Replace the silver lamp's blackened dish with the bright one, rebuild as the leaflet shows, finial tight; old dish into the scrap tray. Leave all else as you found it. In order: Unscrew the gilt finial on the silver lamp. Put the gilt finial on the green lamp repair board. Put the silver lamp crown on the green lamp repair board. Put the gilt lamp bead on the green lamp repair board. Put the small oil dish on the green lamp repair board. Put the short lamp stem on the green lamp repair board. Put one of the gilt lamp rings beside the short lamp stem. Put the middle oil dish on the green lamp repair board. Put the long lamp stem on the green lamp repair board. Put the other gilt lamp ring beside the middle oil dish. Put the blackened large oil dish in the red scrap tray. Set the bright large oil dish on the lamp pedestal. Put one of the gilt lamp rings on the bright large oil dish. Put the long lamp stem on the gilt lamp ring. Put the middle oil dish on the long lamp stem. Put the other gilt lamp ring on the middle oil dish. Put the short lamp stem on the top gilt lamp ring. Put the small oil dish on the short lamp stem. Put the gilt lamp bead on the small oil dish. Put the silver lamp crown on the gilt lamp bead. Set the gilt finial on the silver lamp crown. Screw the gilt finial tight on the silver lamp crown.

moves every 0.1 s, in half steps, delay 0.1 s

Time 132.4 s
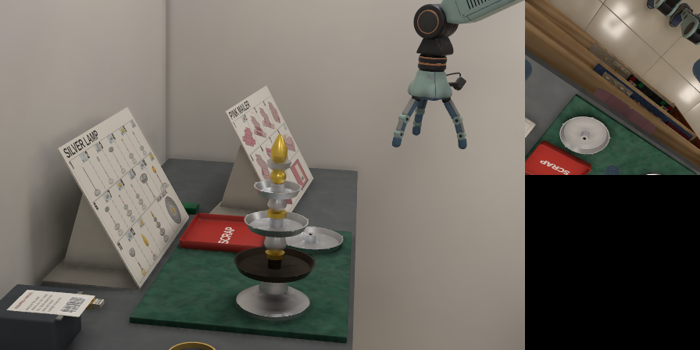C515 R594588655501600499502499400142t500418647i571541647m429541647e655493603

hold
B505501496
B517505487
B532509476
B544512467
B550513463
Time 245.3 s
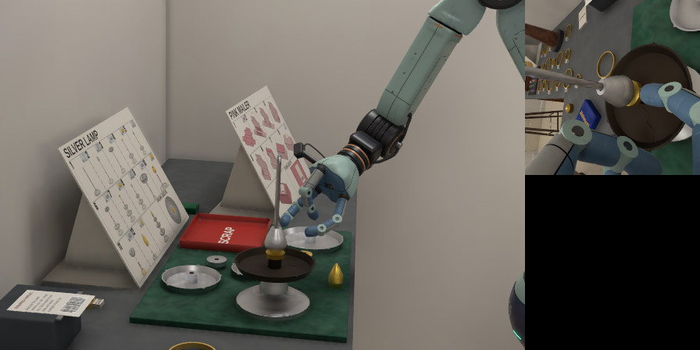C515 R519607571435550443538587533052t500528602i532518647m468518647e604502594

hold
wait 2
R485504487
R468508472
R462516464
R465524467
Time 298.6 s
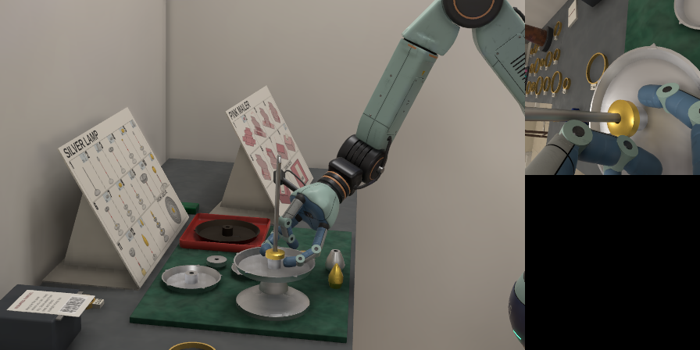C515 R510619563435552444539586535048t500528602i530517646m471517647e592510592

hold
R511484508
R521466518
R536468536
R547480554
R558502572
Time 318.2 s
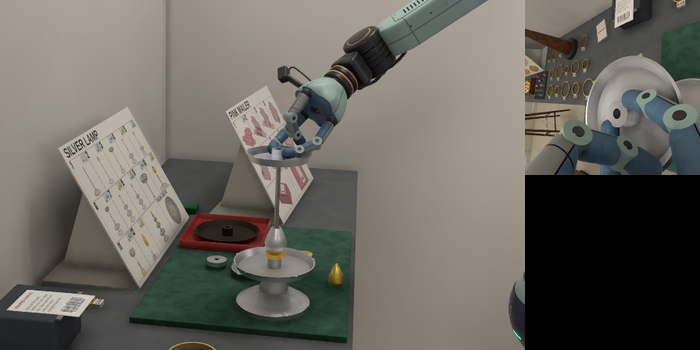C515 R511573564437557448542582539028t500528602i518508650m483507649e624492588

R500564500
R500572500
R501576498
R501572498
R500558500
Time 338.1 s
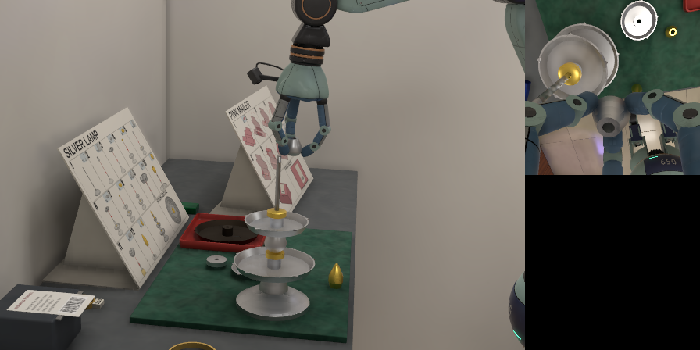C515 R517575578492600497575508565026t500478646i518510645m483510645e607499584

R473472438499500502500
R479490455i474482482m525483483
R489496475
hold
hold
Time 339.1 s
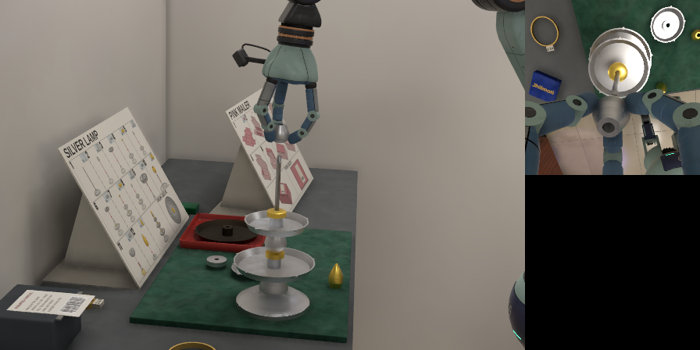C515 R511569564491599495575510565026t500478646i518510645m483510645e602502580

R500522500499500502500
R500518500
R500512500
R500506500
hold
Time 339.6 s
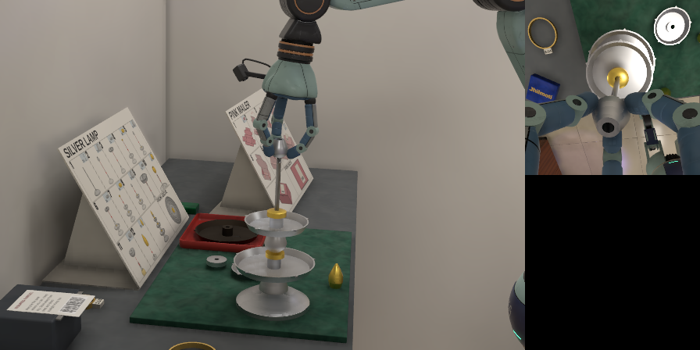C515 R510575564489599494575512565026t500477646i518510645m483510645e602502580

Ri475481482
hold
R500502500
R500510500
R500522500
R500538500
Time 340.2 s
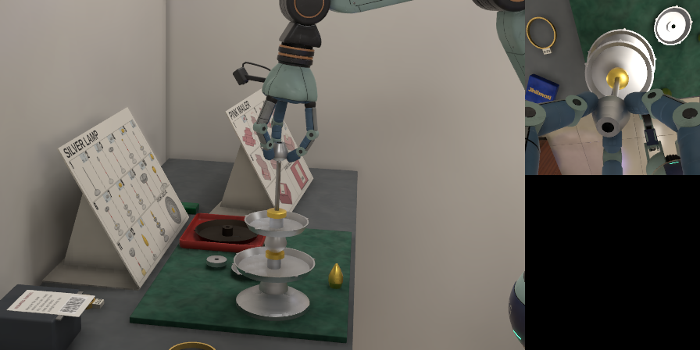C515 R511577564489599494575512565026t500477646i518510645m483510645e602502580

R500552500t500525486
R500562500
R500566500
R500560500
R500548500
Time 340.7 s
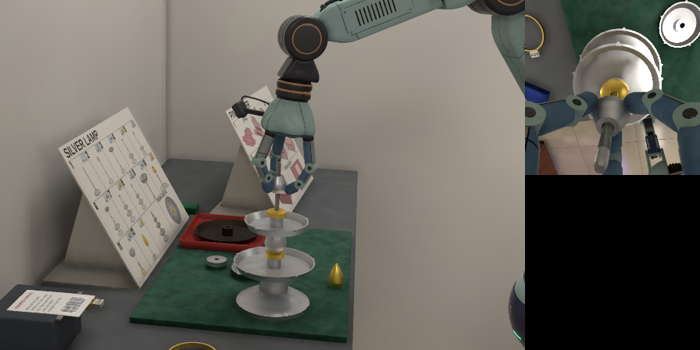C515 R511592564489599494575512565026t500477646i518510645m483510645e600504580

R500532500
R500518500t500526485m524482483
R500508500
hold
Ri474480481m524481483
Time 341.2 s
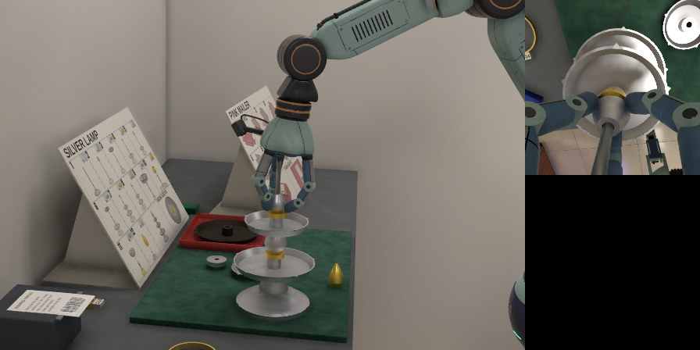C515 R511598564489599494575512565026t500478646i518510645m483510645e598505580

Rt500527485m525481483
Rt500521489i479485487m520485488
Rt500508497i492494497m507495497
Rt500499500i501500500m499501500
Rt500497500i503501500m498502500
Rt500496500i504502500m496502500
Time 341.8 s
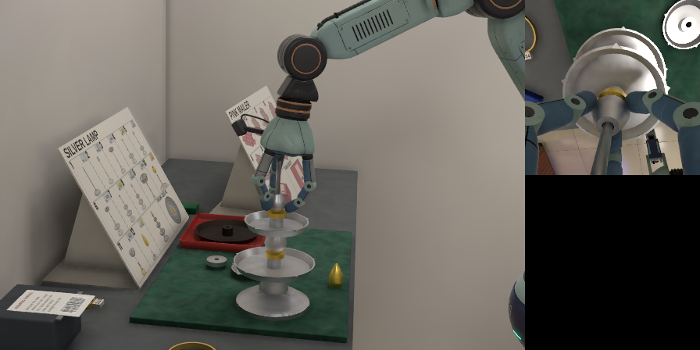C515 R511598564489599494575512565030t500475646i519511646m481511646e598505580

Rt500494500i507504500m493504500
Rm493504501
Rm495503501
hold
hold
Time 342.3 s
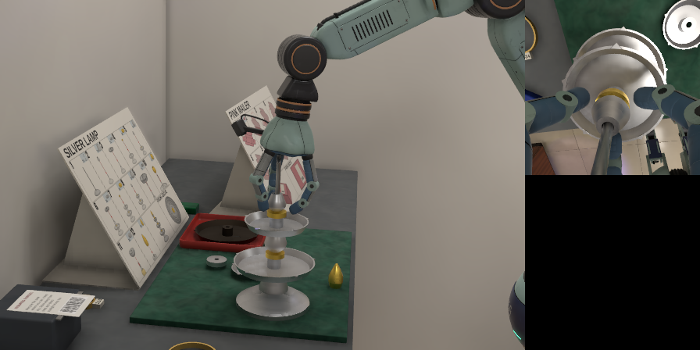C515 R511598564489599494575512565045t500469646i527515646m474515646e598505580

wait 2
R500480500t500499500i501502500m498501500
R500456500
R500430500
R500410500
R502408501
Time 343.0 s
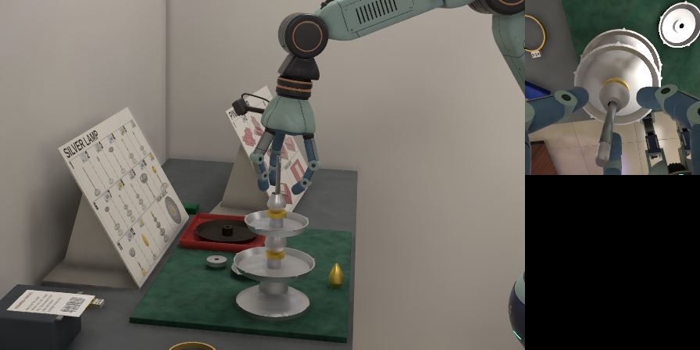C515 R511587564489599494575512565048t500468646i528516646m472516646e600504580

R499416504
R494442518
R489472539501500498500
R484510560501500496500
R477540575501500496500
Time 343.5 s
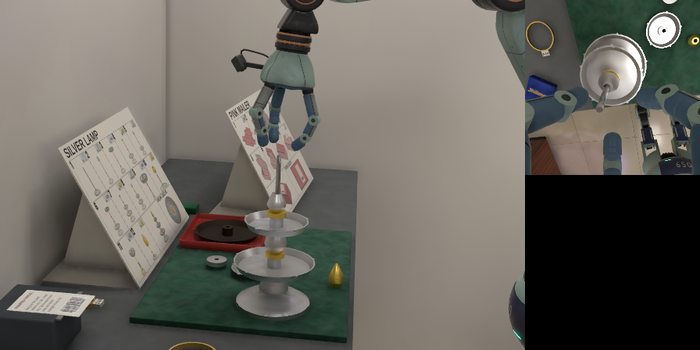C515 R509571570490599494575511565049t500468646i528517646m472516646e602502581

R476568577502500497500
R478584571504500495500
R482594559504500495500
R483600550505500496500
R487604542505500496500
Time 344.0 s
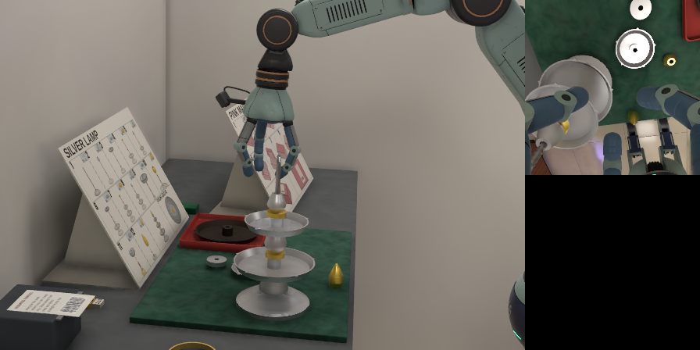C515 R504592588495600496576507565049t500468646i528517646m472516646e593509587

R490606535504500495500
R493610527502500497500
R495612521502500497500
R496602512502500497500
R497590508
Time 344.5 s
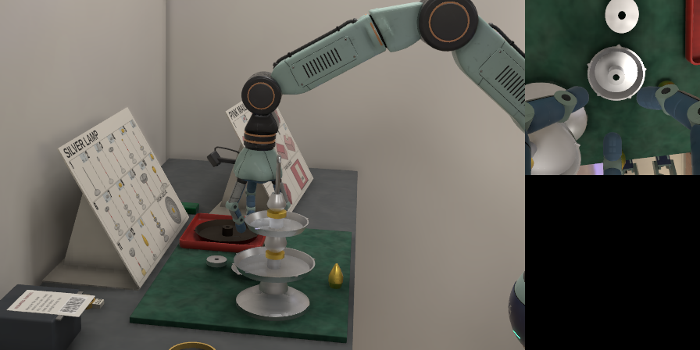C515 R501622596499600499576502565049t500468646i528517646m472516646e581520590

R498568503503500500500
R500546500
R500522500
hold
hold
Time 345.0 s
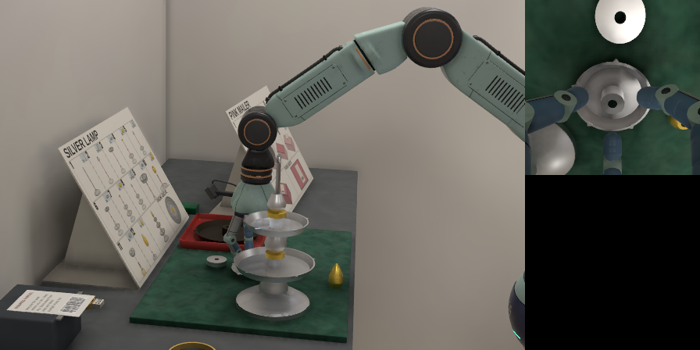C515 R501636597500600500576500565049t500468646i528517646m472516646e575527591

hold
R501508498
R501518498
R501518498
R500512500
R500506500
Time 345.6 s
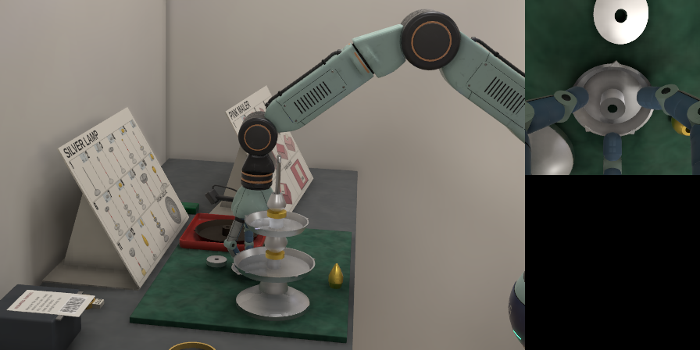C515 R501638597500600500576500565049t500468646i528517646m472516646e574529591

hold
hold
R500504500t500505500i496497500m505497500
R500508500t500511500i491494500m510494500
R500508500t500511500i491494500m510494500
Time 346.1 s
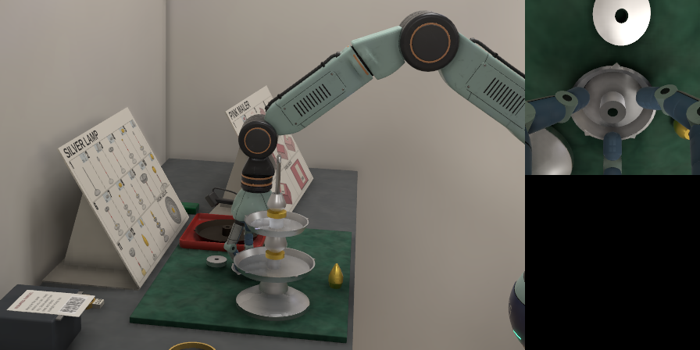C515 R501640597500600500576500565044t500470646i526515646m474515646e574529591

R500506500t500510500i490494500m510494500
R500504500t500504499i494497498m506497498
Rt500515493i480489489m520488488
Rt500503499i495497498m505497498
Rt500514494i483490491m517490491
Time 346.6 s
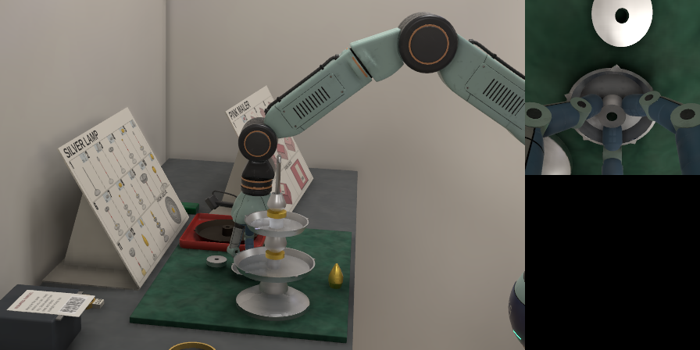C515 R501641597500600500576500565019t500482645i515509645m486508645e573530591

Rt500525486i471483479m529483479
Rt500530480i465480470m535480469
Rt500529481i468481473m533481472
Rt500527483i470481476m531481475
R500496500t500525484i471481477m529481476
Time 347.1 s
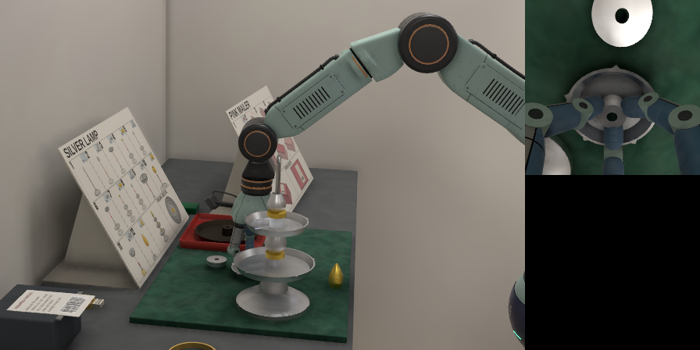C515 R501641597500600500576500565016t500483645i514509645m487509645e573530591

R500478500t500525485m529481477
R500454500i472481478
R501426498
R502406497
R502390494t500528482i469480474m531480473
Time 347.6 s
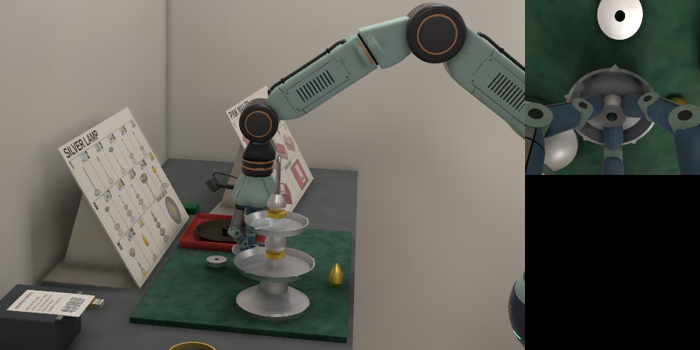C515 R501629597499600500576500565017t500483645i514509645m487508645e576525591

R503388492i468479473m532479472
R503390490
R504390488
R506390482
R508392476
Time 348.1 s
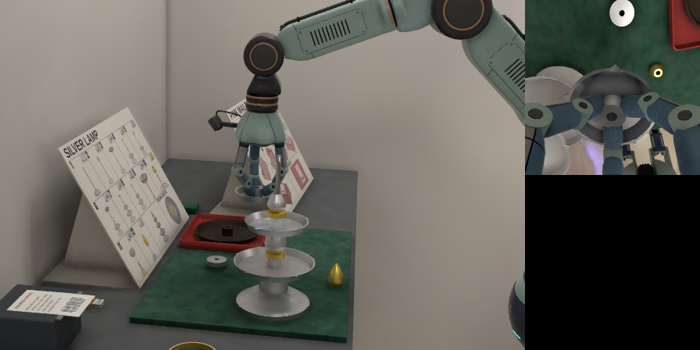C515 R502598594499600500576500565016t500483645i514509645m487508645e586515589

R509394467
R511400458
R514408443498500499500
R520426428
R524456416i469479474m531479473
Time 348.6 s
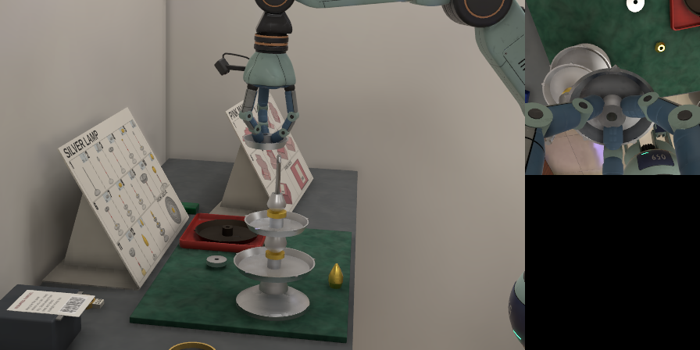C515 R505571582500600500576500565016t500483645i514509645m487508645e592509585

R524486413
R519504430
R514512451
R507510478
hold
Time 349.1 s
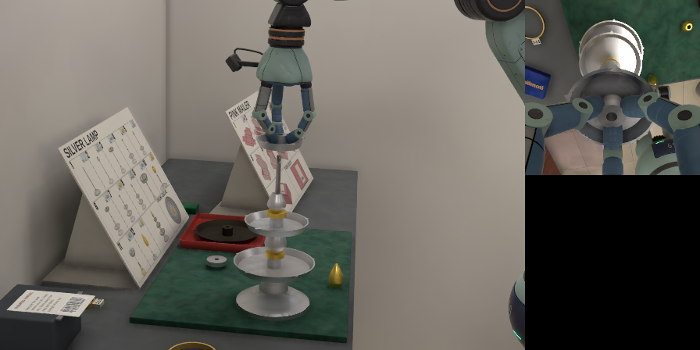C515 R511569564500600500576500566016t500483645i514509645m487508645e596506578

Ri470478474m531478473
R500500500
R500502500
R498510499
R498520499
R498520499
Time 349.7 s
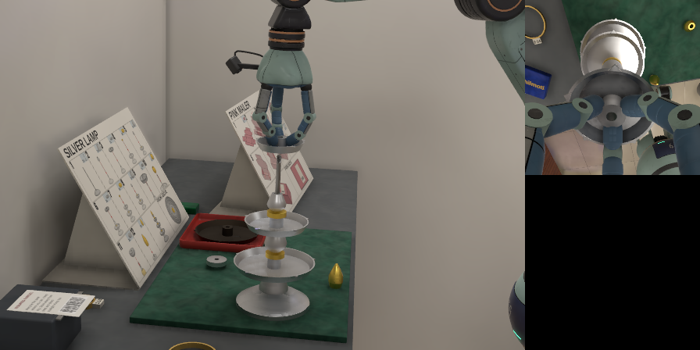C515 R511570563500600500576500565016t500483645i514508645m487508645e596506578

R498516499
hold
hold
hold
R500510500
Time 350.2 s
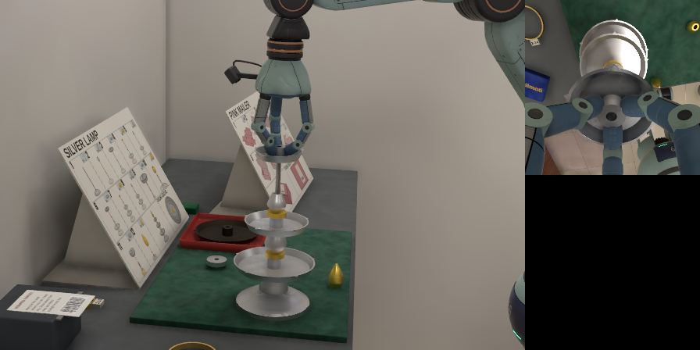C515 R510574563500600500576500565016t500483645i514508645m487508645e596507578

R500524500
R500540500
R500552500m530478474
R500552500
R500544500
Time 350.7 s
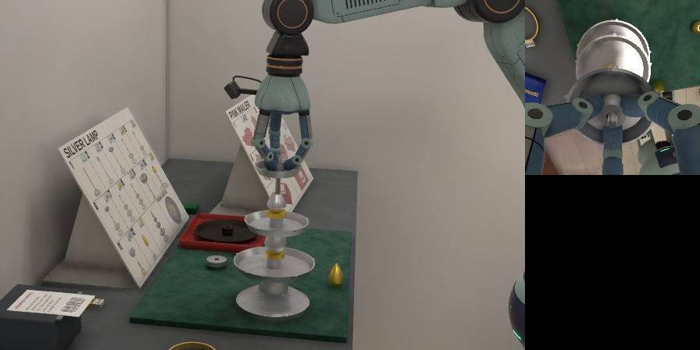C515 R510582563500600500576500565016t500483645i514508645m487508645e595507578

R500532500
R500520500
hold
R500502500
hold
